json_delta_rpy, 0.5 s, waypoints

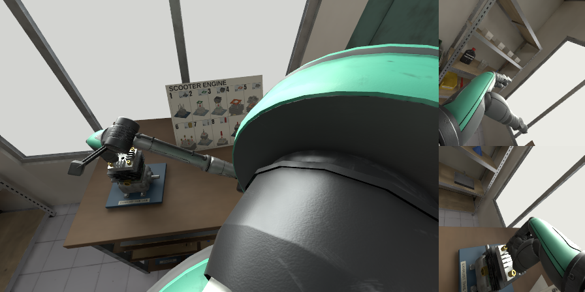R 527 -148 203, 23 1 -97, 97 6 23, 0, tips 21 44 80, 18 48 125, 6 44 75, -10 40 66, -22 39 60. L 402 387 520, 63 -77 -10, -78 -61 -14, 96, tips 15 12 123, 21 -106 124, 4 -106 125, -13 -107 122, -28 -104 102. Base. Head -54 48. Camera 47 -65 643, 39 -55 -74, -81 -58 0

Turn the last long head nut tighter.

{"right": {"position": {"x": -0.6, "y": 0.4, "z": -22.1}, "rotation": {"roll": 0.1, "pitch": -0.1, "yaw": -0.1}, "grip": 0.01, "thumb": {"thumb_x": 0.3, "thumb_y": 0.4, "thumb_z": 0.0}, "index": {"index_x": -0.3, "index_y": 0.4, "index_z": -0.2}, "middle": {"middle_x": -0.1, "middle_y": -0.3, "middle_z": 0.3}, "ring": {"ring_x": 0.0, "ring_y": 0.0, "ring_z": 0.1}, "little": {"little_x": -0.1, "little_y": 0.2, "little_z": -0.3}}, "left": {"position": {"x": -0.6, "y": 0.4, "z": 0.0}}}
